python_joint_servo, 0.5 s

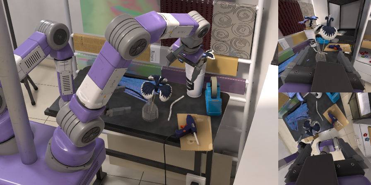R joints 26 7 -1 97 1 63 -17, 410 -374 357, 21 25 -95, -19 -94 -29, 94. L joints -24 73 -11 123 -32 -88 -29, 431 -138 153, 59 -81 -8, -78 -54 -31, 94. Torso joints 248. Camera -887 -757 1271, 74 31 -60, 37 -93 -3
right.servo_j([0.460, 0.130, -0.016, 1.687, 0.017, 1.092, -0.294])
right.gripper.move(0.094)
left.servo_j([-0.425, 1.272, -0.198, 2.146, -0.558, -1.544, -0.510])
left.gripper.move(0.094)
torso.move(0.248)

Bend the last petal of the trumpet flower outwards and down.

finish()
